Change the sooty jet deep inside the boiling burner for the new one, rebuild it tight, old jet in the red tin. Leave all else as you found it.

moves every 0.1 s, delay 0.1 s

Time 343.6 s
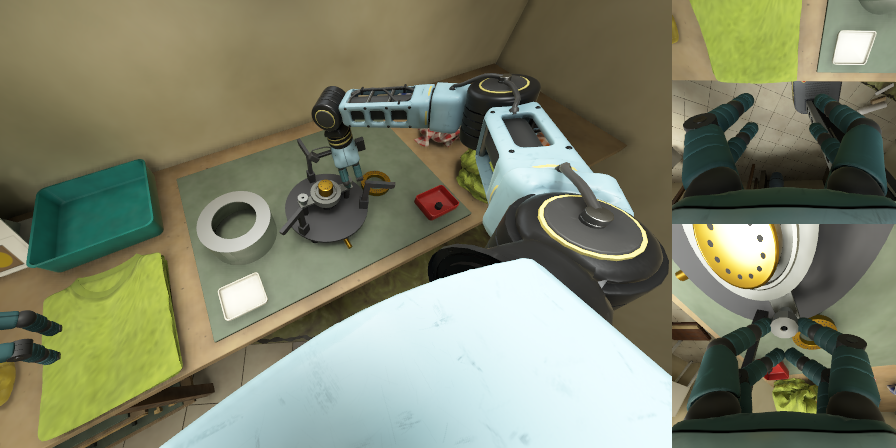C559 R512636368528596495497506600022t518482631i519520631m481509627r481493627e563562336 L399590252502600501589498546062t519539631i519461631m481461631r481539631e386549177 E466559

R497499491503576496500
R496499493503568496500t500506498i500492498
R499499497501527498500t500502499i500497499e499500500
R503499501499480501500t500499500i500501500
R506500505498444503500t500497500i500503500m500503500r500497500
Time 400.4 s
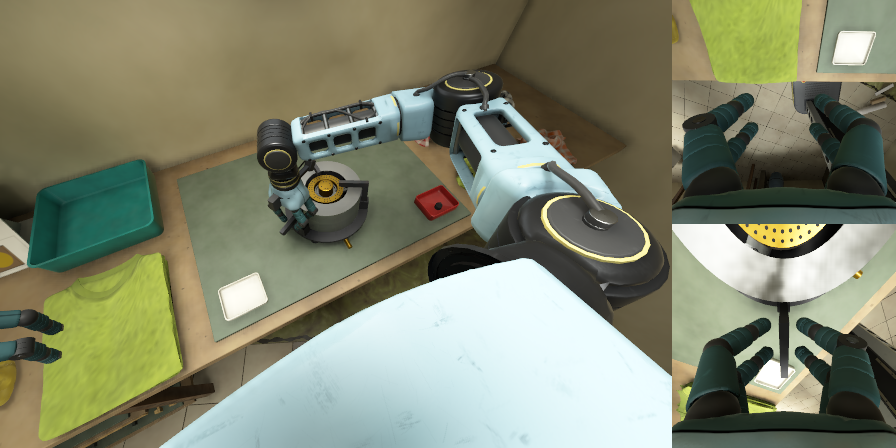C559 R475630332500600499584500446025t518479631i519521631m481521631r481480631e550561338 L399590253502600501588498547062t519539631i519461631m481461631r481539631e386548177 E466559

Rt500505500i500496500m500494500r500504500
hold
Rt500505500i500496500m500494500r500504500
Rt500505500i500496500m500494500r500504500
Rt500505500i500496500m500494500r500504500
Rt500505500i500496500m500494500r500504500
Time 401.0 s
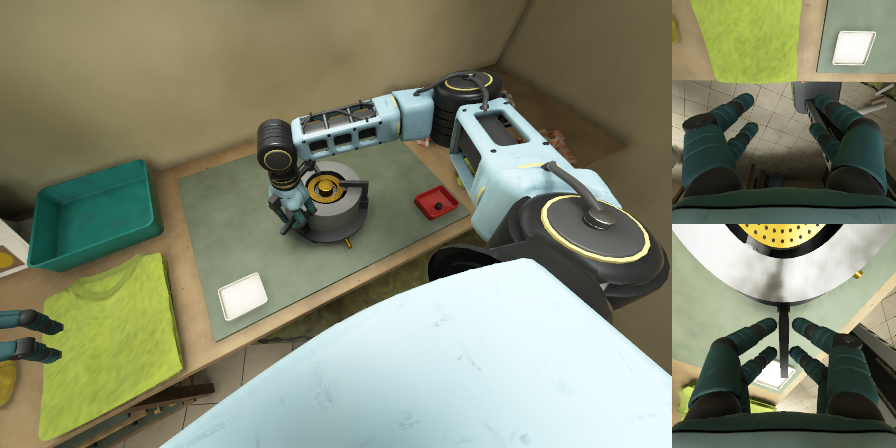C559 R475630332500600499584500446013t518486631i519515631m481513631r481485631e550562338 L399590253502600501588498547062t519539631i519461631m481461631r481539631e386548177 E466559

Rt500505500i500496500m500494499r500504500
Rt500499500i500496500m500499499r500504500
Rt500501500i500499500m500497499r500501500
Rt500512494i500483492m500481490r500517492
Rt500524487i500469481m500466478r500532480
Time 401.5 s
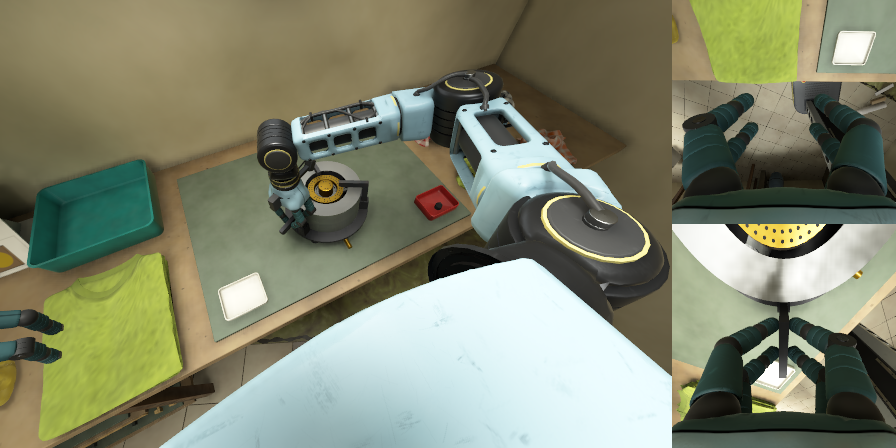C559 R475630332500600499584500446007t518488631i519512631m481510631r481487631e550561338 L399590253502600501588498547062t519539631i519461631m481461631r481539631e386548177 E466559

Rt500529480i500461469m500458466r500541468
Rt500528482m500459467r500540470
Ri500462470r500539470
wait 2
R501488500
R501477500
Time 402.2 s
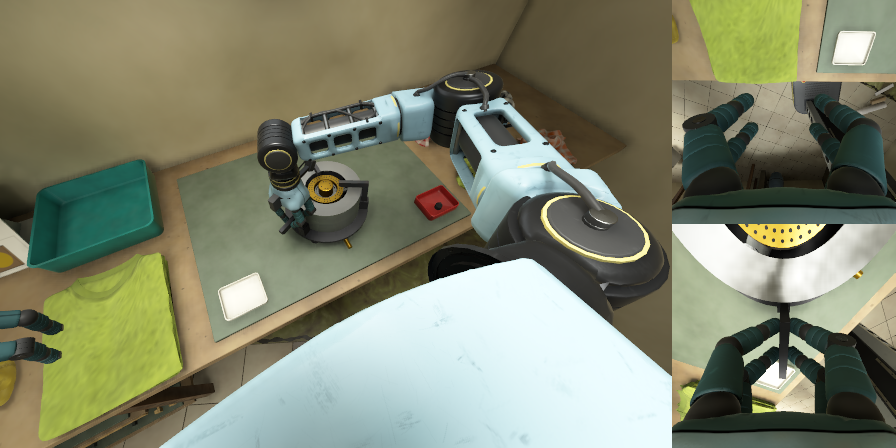C559 R475630332500600499584500446003t519491630i519510630m481508631r481489630e550562338 L399590253502600501588498547062t519539631i519461631m481461631r481539631e386548177 E466559

R501467500
R501464500501502500500
R500467501500511500500
R500472503499523500500
R499483506498540501500
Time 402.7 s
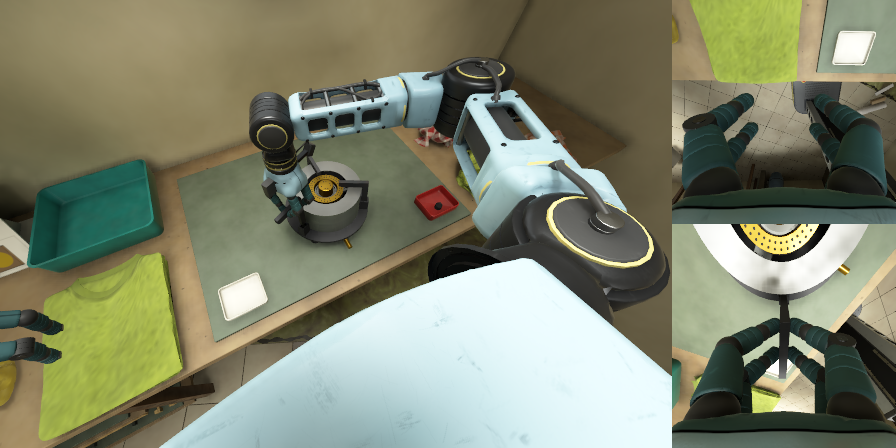C559 R475617332500600500581500441003t519491630i519510630m481508631r481489630e551557338 L399590253502600501588498547062t519539631i519461631m481461631r481539631e386548177 E466559

R498491508498554502500e502498500
R498498509499563502500e501499500
R499500509500567501500e500500500
R500501509500568501500
R501500509500568500500
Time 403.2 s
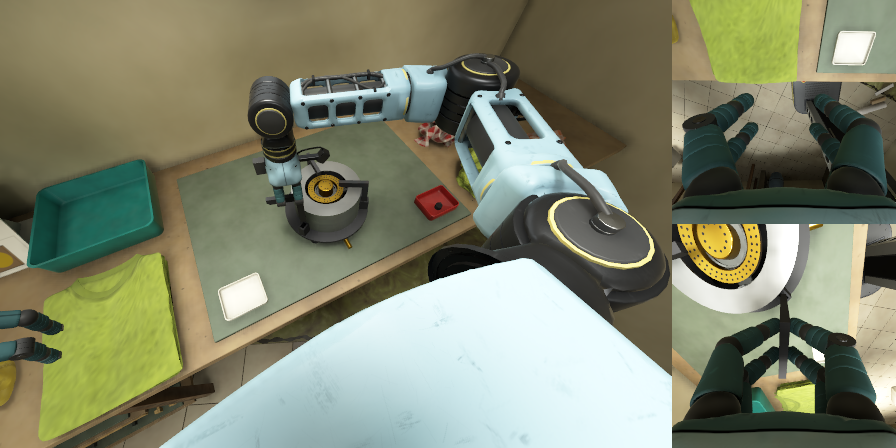C559 R474615335497600499513500401003t519491630i519510630m481508631r481489630e552556338 L399590253502600501588498547062t519539631i519461631m481461631r481539631e386548177 E466559

R503501508500568500500e501501500
R505501508500568500500e501500500
R507501507501568500500e502499500
R508500506500568500500
R510501503500568501500
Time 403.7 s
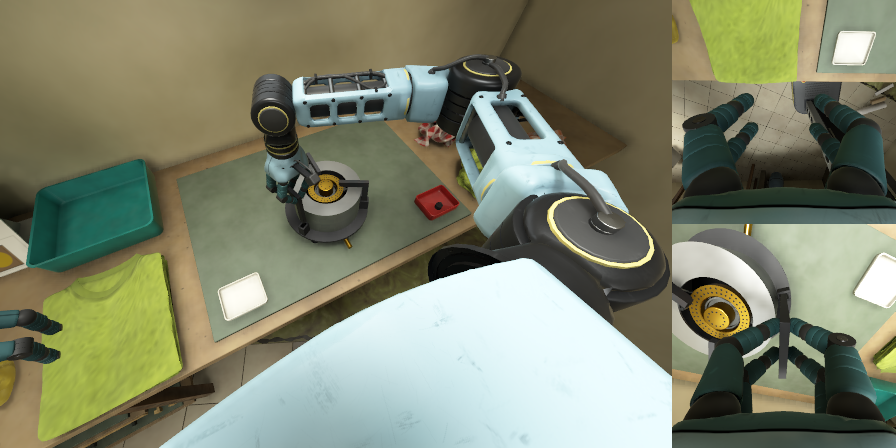C559 R475615339498600503425500434003t519491630i519510630m481508631r481489630e553557338 L399590253502600501588498547062t519539631i519461631m481461631r481539631e386548177 E466559

R511502501500568502500
R515504498500567507500
R517506495501565511500e528504495
R517507493502556513500
R515507493503544512500
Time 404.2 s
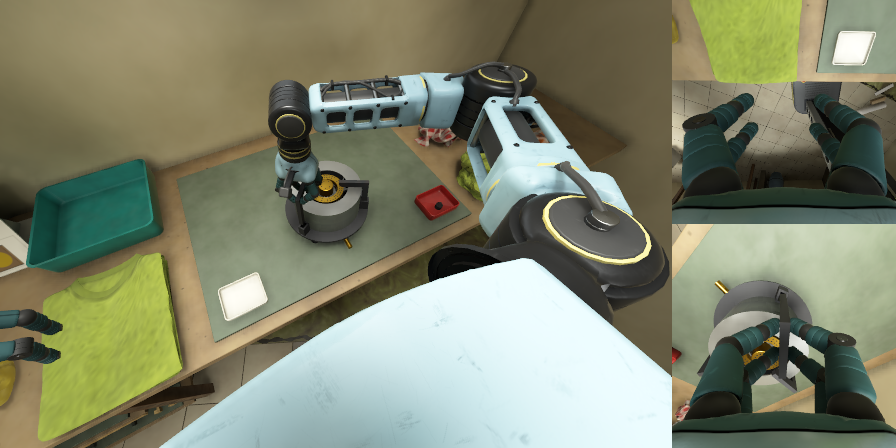C559 R480617339493600507403492524003t519491630i519510630m481508631r481489630e559559337 L399590253502600501588498547062t519539631i519461631m481461631r481539631e386547177 E466559

R509504495503527508500
R504501497
Rt500526484r500539469
hold
hold
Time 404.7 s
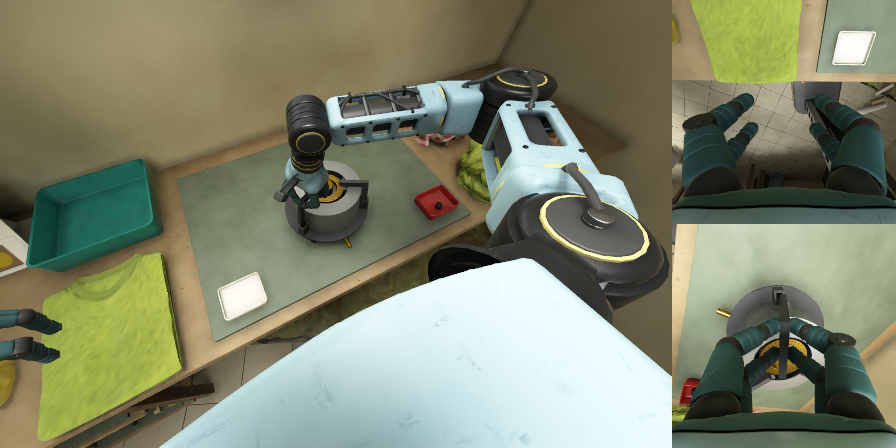C559 R482618338487598513417483553003t519491630i519510630m481508631r481489630e566559335 L399590253502600501588498547062t519539631i519461631m481461631r481539631e386547177 E466559

hold
R502500499500500501500
R503502499500498502500
R504503499
R504503499501498501500
R504502498
